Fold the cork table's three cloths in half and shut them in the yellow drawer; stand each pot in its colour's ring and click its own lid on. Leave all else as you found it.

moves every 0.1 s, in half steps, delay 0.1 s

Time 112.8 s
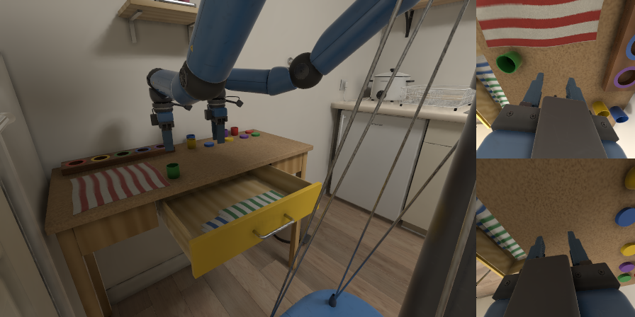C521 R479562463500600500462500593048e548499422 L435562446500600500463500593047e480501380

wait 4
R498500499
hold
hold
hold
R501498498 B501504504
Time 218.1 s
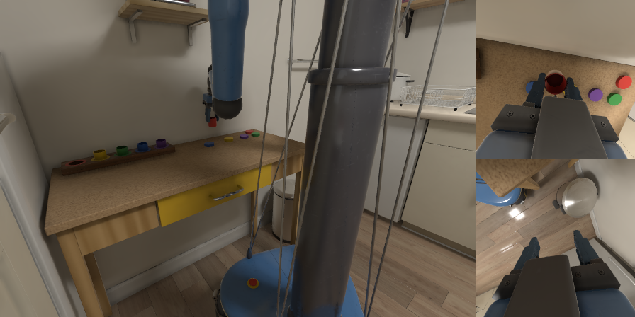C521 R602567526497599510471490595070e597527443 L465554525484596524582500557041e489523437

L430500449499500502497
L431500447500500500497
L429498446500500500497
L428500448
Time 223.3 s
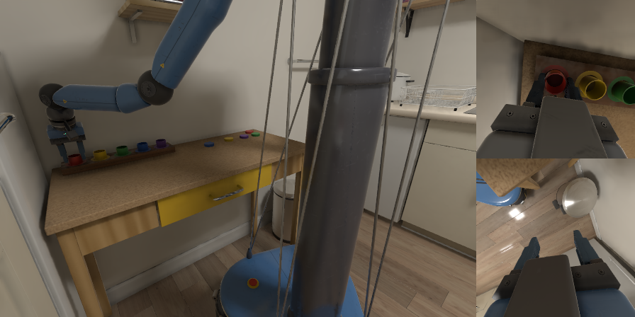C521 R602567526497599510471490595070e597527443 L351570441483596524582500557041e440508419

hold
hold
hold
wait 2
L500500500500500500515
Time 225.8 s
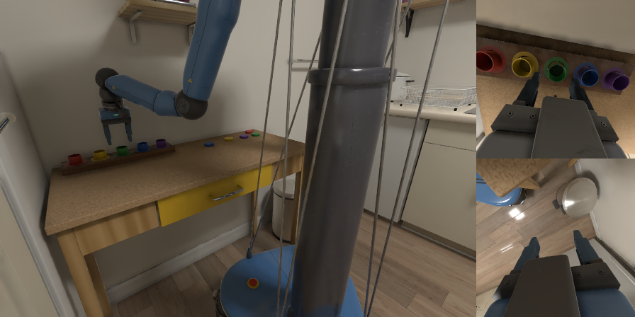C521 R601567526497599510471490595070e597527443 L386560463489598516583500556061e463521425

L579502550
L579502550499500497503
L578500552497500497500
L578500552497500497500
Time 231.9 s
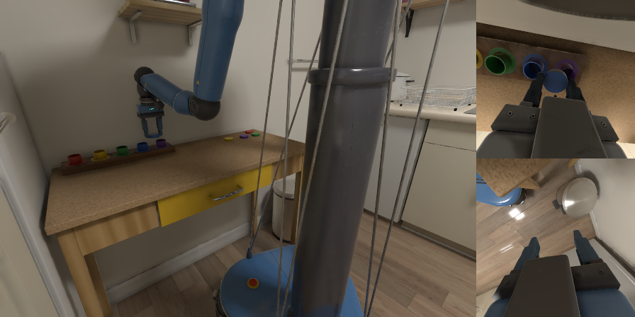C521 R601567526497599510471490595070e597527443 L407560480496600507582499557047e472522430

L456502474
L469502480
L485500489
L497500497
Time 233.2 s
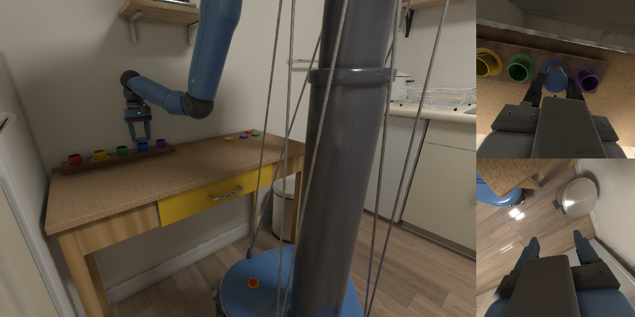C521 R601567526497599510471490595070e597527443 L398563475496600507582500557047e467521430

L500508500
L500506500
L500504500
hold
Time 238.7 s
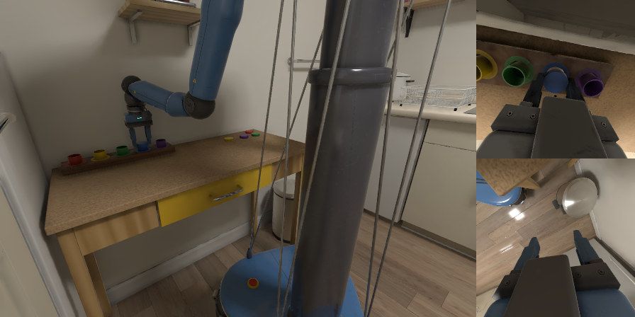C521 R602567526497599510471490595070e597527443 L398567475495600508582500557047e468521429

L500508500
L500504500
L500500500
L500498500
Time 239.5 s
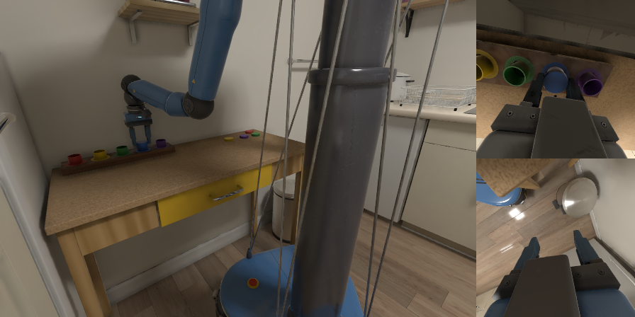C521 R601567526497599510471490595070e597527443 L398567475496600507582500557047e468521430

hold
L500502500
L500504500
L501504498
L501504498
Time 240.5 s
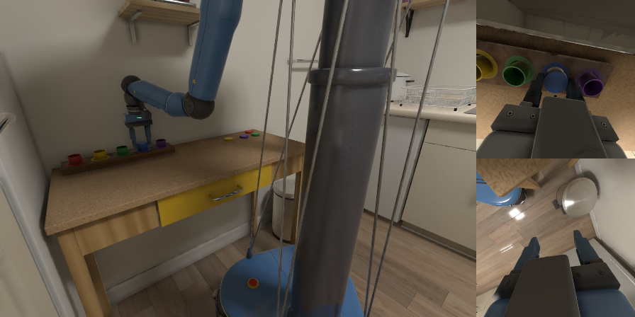C521 R602567526497599510471490595070e597527443 L398567475495600507582500557047e468521429

hold
hold
hold
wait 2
L504484501
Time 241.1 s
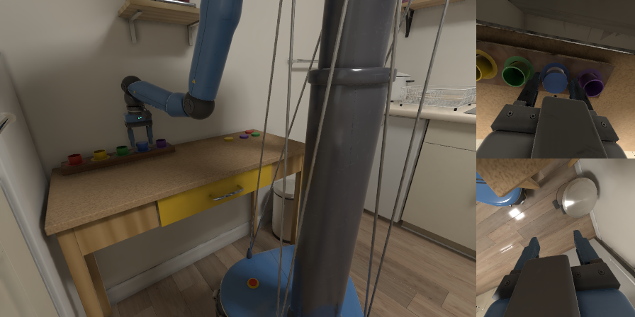C521 R601567526497599510471490595070e597527443 L398567475495600507582500557060e468521429

L513470506
L533466516
L552470527500500500503
L567484534
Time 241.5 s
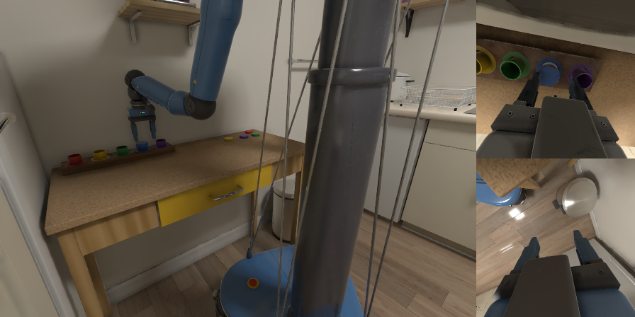C521 R601567526497599510471490595070e597527443 L403561478495600507582500557060e469522430

L574496538502500501500
L575502540
L575502540504500501500
L575504540
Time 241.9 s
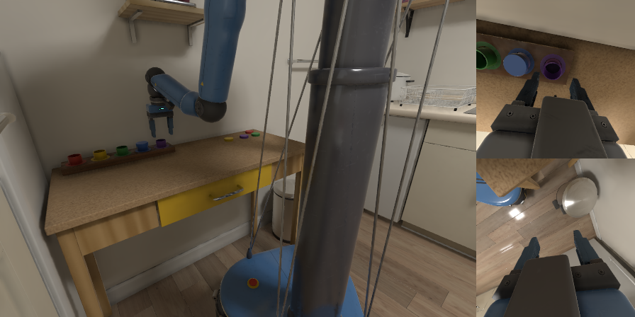C521 R602567526497599510471490595070e597527443 L420560486494600508582500557063e477524429

L575504540502500501500
L577504543
L574506544
L574506544
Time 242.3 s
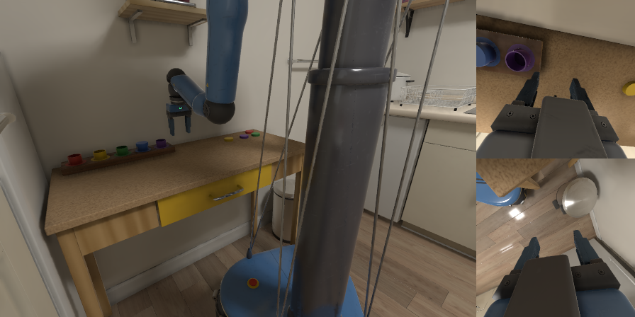C521 R601567526497599510471490595070e597527443 L436561496493599509582500557063e484525427

L574506544499502497500
L572506544
L572506544
L575506542501500498500
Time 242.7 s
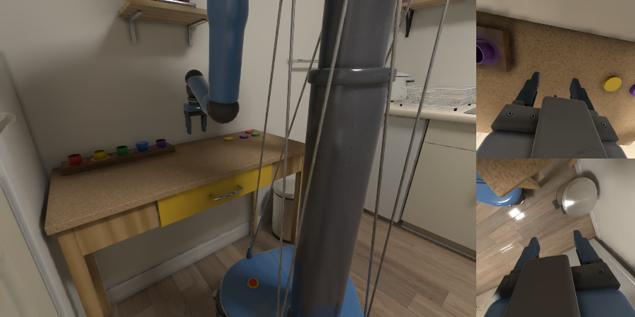C521 R601567526497599510471490595070e597527443 L453563505494599508583501556063e487525429

L575506542499500497500
L574506544
L574506544499500497500
L573510542
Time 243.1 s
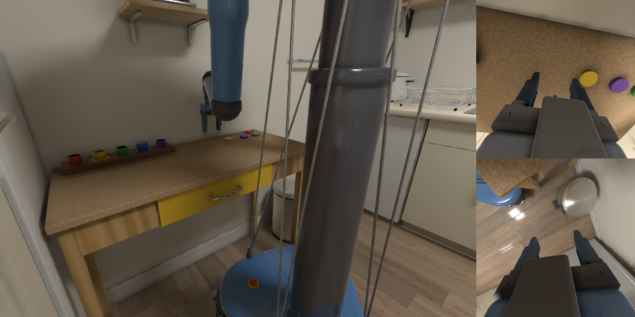C521 R601567526497599510471490595070e597527443 L469564515495600507582500557063e489524434

L568514542
L558526535
L544534526
L529534520
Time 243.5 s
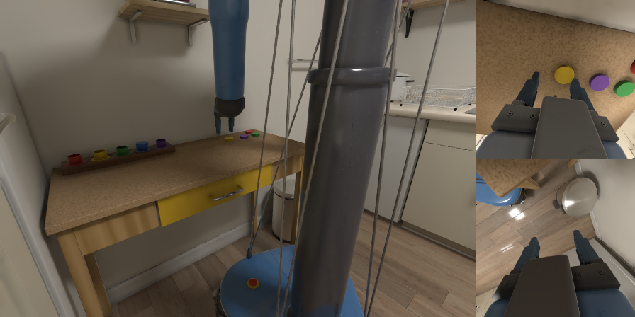C521 R602567526497599510471490595070e597527443 L484569523495600507582500557063e492523440

L519528514
L508516507
L502504501
hold
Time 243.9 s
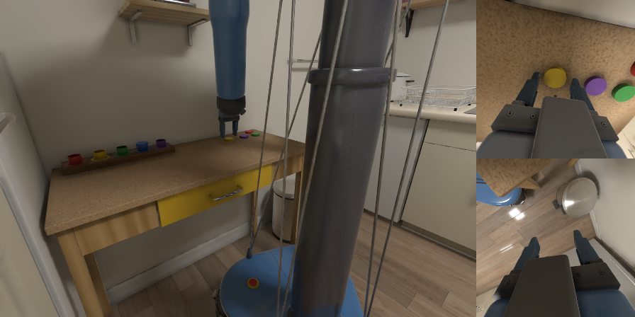C521 R601567526497599510471490595070e597527443 L487574526495600507582500557063e493522442

hold
L501504498
L498510499498500499497
L498516499
L500518500
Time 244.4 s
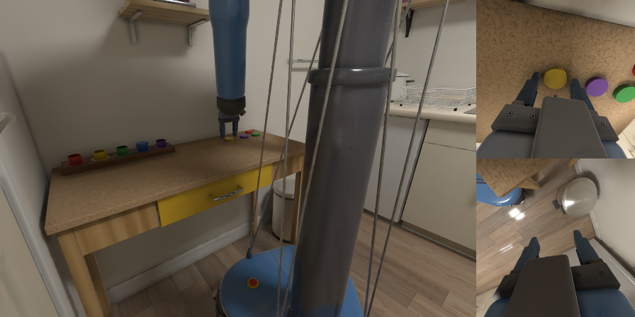C521 R602567526497599510471490595070e597527443 L487576526496600506582500557063e493522442

L501514498
L501510498
hold
hold
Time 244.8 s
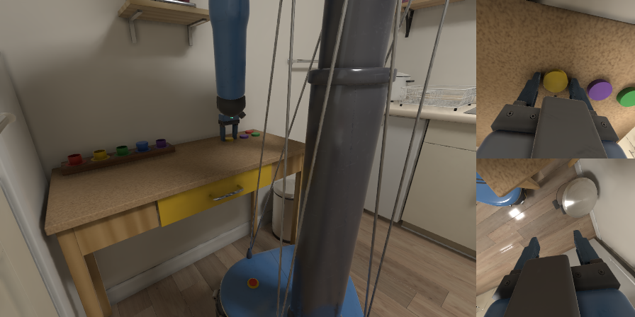C521 R601567526497599510471490595070e597527443 L487579526496600506582500557060e493522442

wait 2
L498500499
hold
L500500500
hold
L500498500500500500494
hold
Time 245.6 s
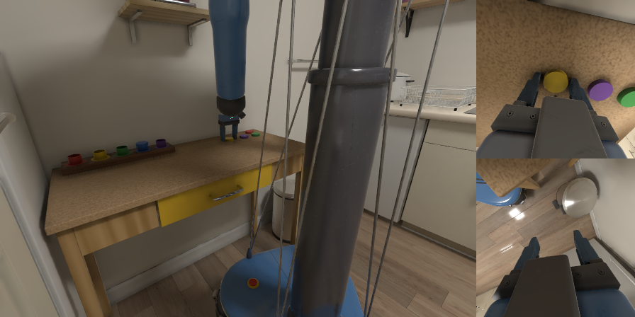C521 R601567526497599510471490595070e597527443 L487579526496600506582500557060e493522442

L500500500
L500500500500500500494
hold
L500500500500500500494
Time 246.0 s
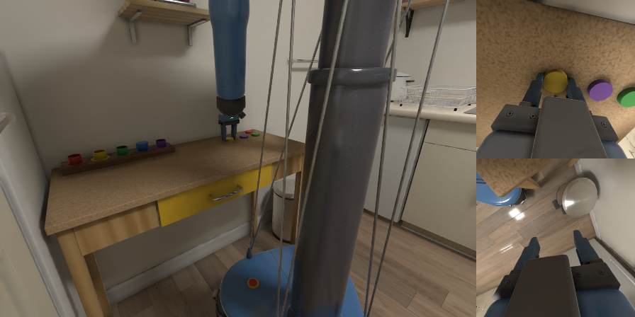C521 R601567526497599510471490595070e597527443 L487579526496600506582500557048e493522442

hold
L500500500500500500494
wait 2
L499482497
L494464494
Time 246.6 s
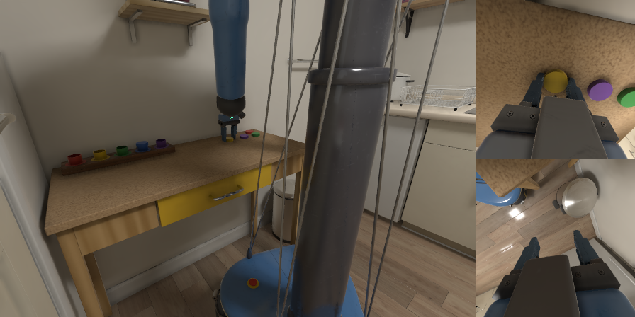C521 R601567526497599510471490595070e597527443 L487578526496600506582500557047e493522442

L480452483
L465448472
L449456463
L435470459
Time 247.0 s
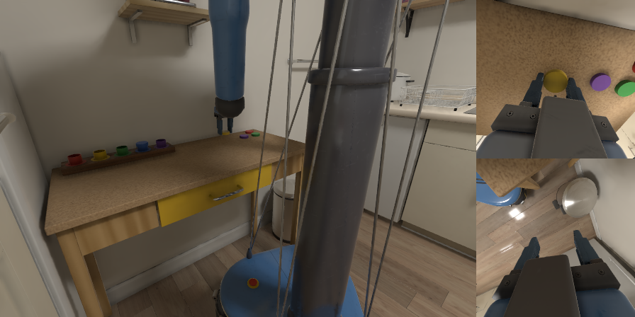C521 R602567526497599510471490595070e597527443 L481568521496600506583500556047e492523440

L429484459
L426490460
L425492458
L425492458
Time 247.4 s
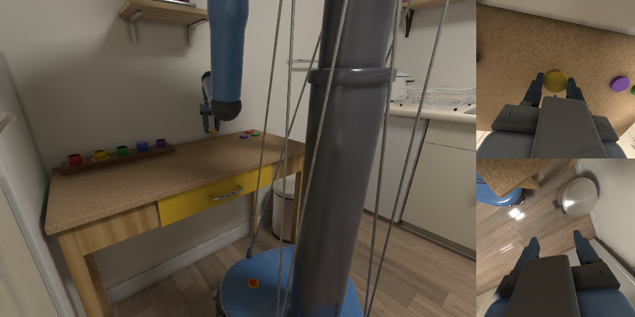C521 R601567526497599510471490595070e597527443 L465564512496600506583500556047e489524434

L425492460
L425492460
L425492460
L426492460
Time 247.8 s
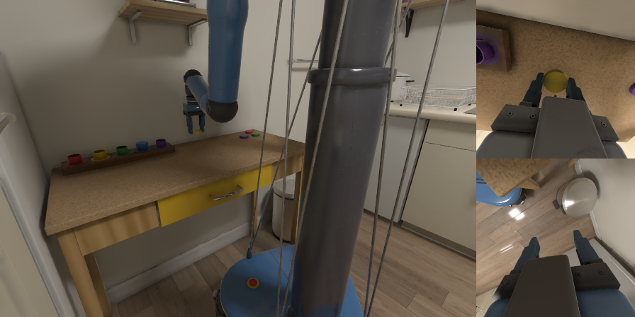C521 R602567526497599510471490595070e597527443 L448562503496600506583500556047e486525431

L426492460
L425492458
L426494456
L428496455
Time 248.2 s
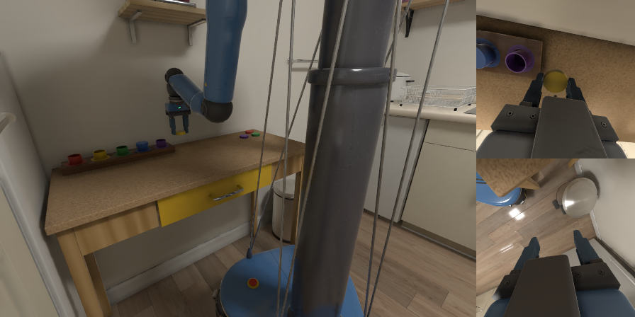C521 R602567526497599510471490595070e597527443 L432561494496600506583500556047e482524430

L428498455
L428498455
L428498455
L429500453
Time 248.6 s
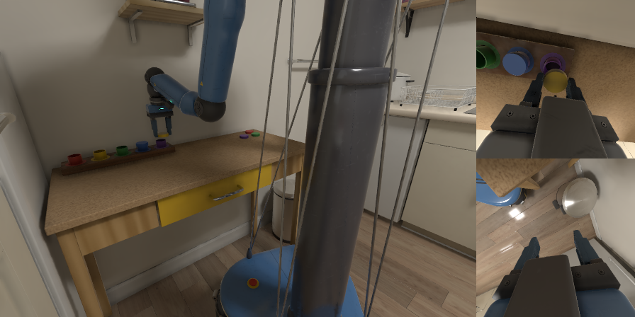C521 R601567526497599510471490595070e597527443 L416560484496600506583500556047e477524429

L429498453
L428498455
L429498453
L429498453
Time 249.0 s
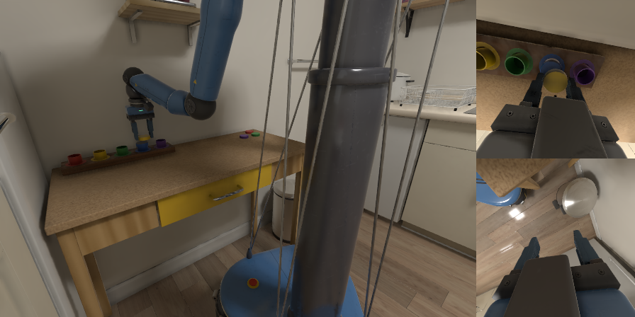C521 R601567526497599510471490595070e597527443 L400560473496600506583500556047e469522429

L428498455
L428498455
L427498452
L429498453
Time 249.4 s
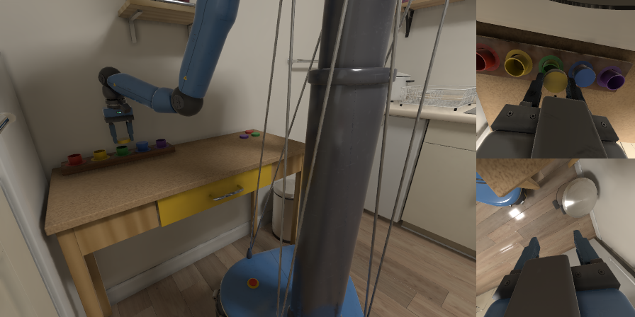C521 R601567526497599510471490595070e597527443 L384560463496600506583500556047e459518429

L436500457
L443502461
L455502469
L469502480
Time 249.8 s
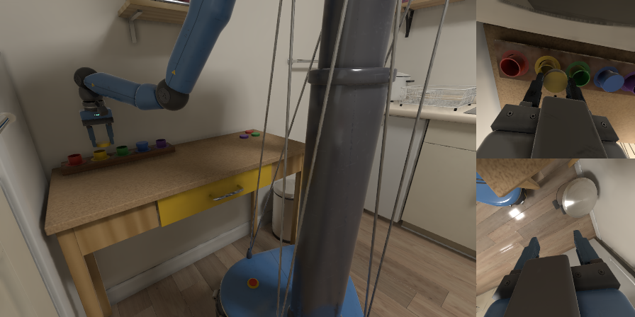C521 R601567526497599510471490595070e597527443 L370560454496600506583500556047e449514427

L484502491
L497500497
hold
hold
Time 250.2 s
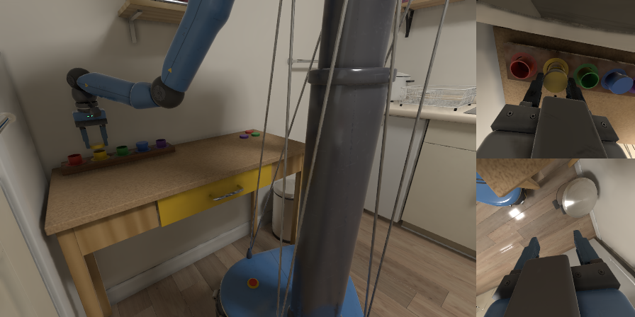C521 R601567526497599510471490595070e597527443 L367561452496600506583500557047e446512427

hold
L499504502
L501508504
L501510504
L499510502
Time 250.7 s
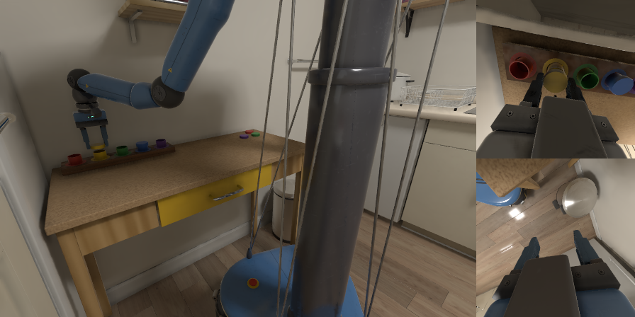C521 R601567526497599510471490595070e597527443 L367562452496600506582500557047e446512427

L500508500
L500506500
L500508500
L500506500
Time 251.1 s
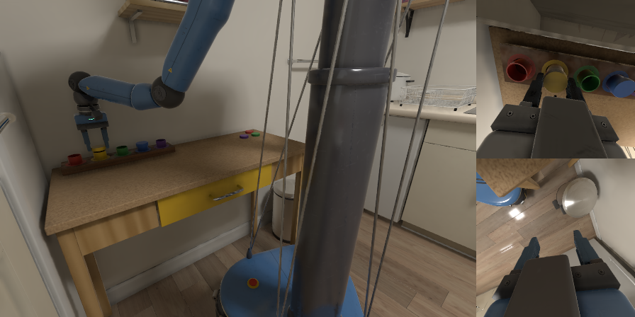C521 R601567526497599510471490595070e597527443 L367564452496600506582500557047e446512427

L500504500
L500504500
L500504500
L500504500
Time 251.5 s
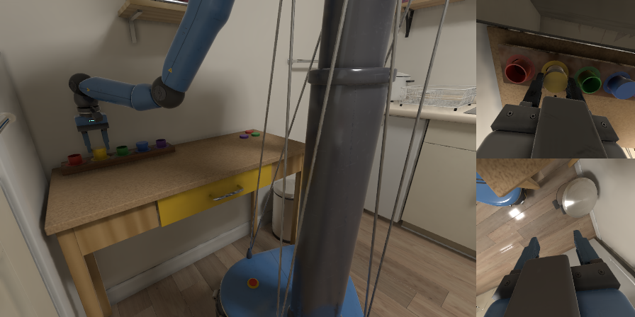C521 R601567526497599510471490595070e597527443 L367565452496600506582500557047e446512427

L500506500
hold
L500508500
L500510500
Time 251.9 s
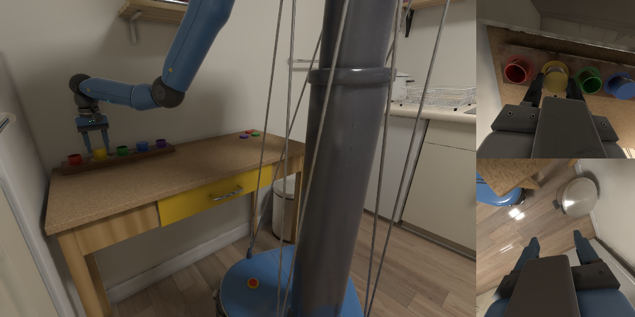C521 R602567526497599510471490595070e597527443 L367565452496600506582500557047e446512427

L500500500
hold
hold
L500500500
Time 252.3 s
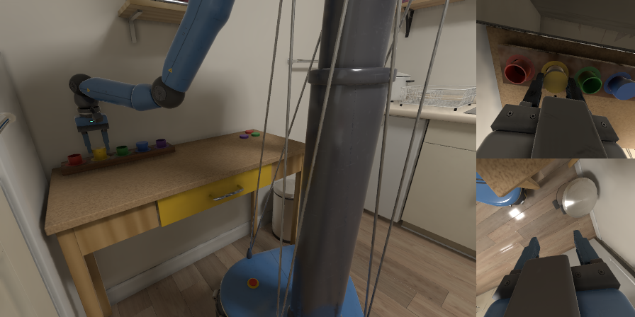C521 R601567526497599510471490595070e597527443 L367566452496600506582500557047e446512427

hold
hold
hold
L500500500
L502502501
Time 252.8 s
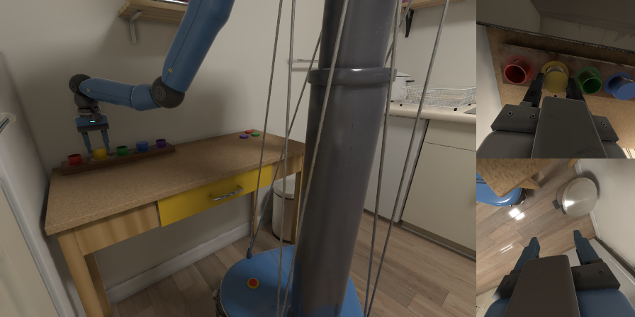C521 R601567526497599510471490595070e597527443 L367566452496600506582500557047e446512427

hold
L501504498
hold
L500506500
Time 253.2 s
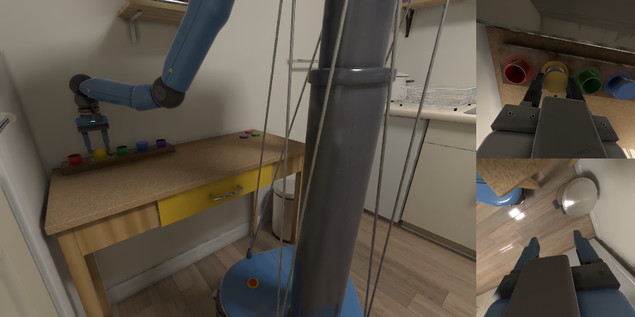C521 R602567526497599510471490595070e597527443 L367566452496600506582500557047e446512427

hold
L500508500
hold
L500508500
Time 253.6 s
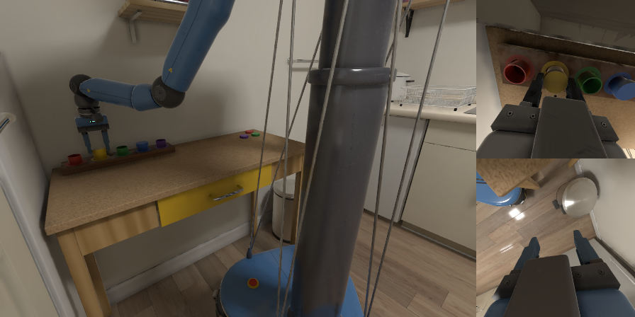C521 R602567526497599510471490595070e597527443 L367566452496600506582500557047e446512427

L500508500
L500510500
hold
L501512498
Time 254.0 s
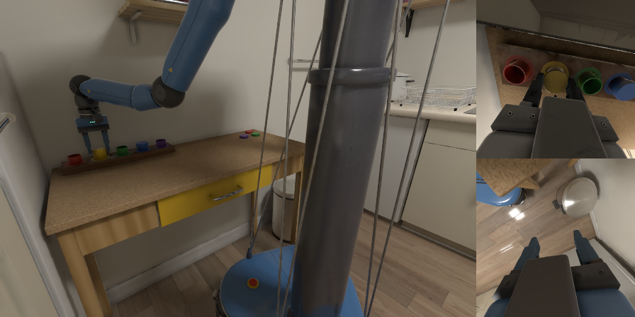C521 R602567526497599510471490595070e597527443 L367566452496600506582500557047e446512427

hold
L502512501
L500510500
L501510498
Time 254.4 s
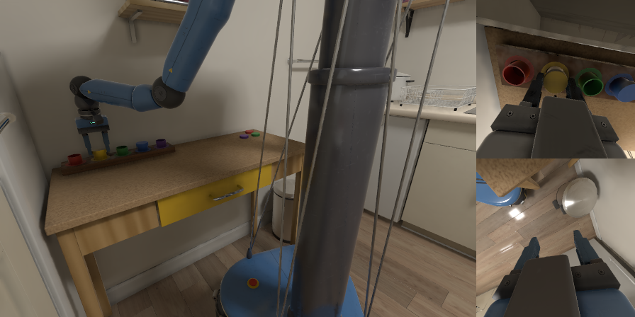C521 R602567526497599510471490595070e597527443 L367567453495600506582500557047e446512427

hold
L501512498
L503514499
hold
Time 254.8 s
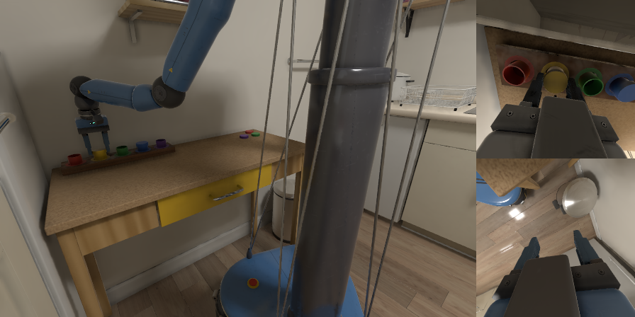C521 R602567526497599510471490595070e597527443 L367567452495600507583500556047e446512427

L500514500
L500516500
hold
L503518499
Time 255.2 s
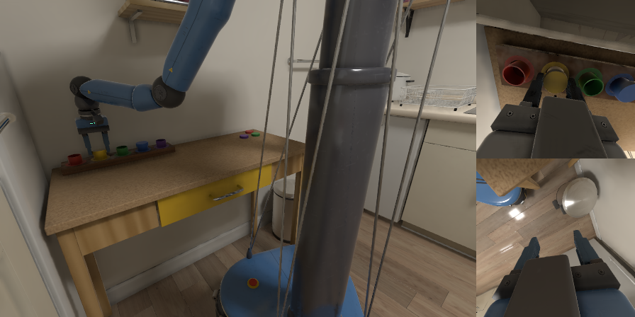C521 R602567526497599510471490595070e597527443 L367567452495600507582500557047e446512427

L503520499
hold
hold
L500514500
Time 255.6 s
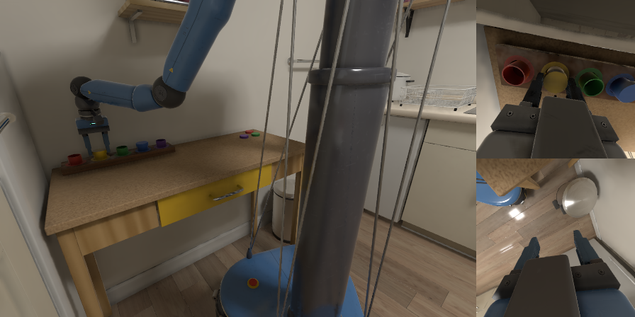C521 R602567526497599510471490595070e597527443 L367567452495600507582501557047e446512427

L500510500
L500508500
L502504501
hold
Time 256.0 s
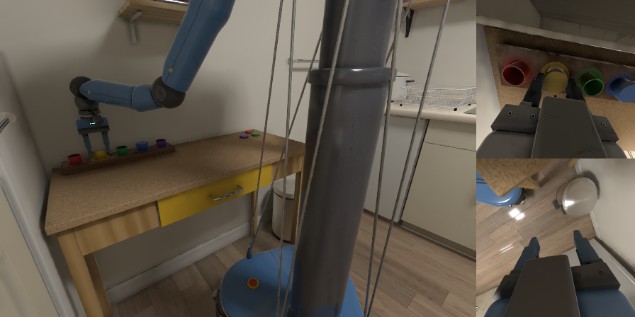C521 R602567526497599510471490595070e597527443 L367567452495600506582500557047e446512427

hold
L500500500500500500500
hold
hold
hold
L500500500500500500513
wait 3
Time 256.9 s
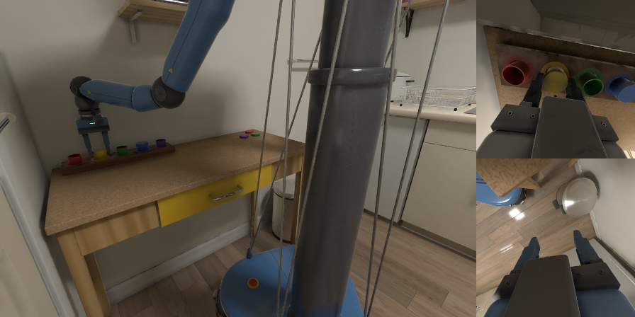C521 R601567526497599510471490595070e597527443 L367567452495600506582500557047e446512427

hold
hold
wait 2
L506486502
L515472507
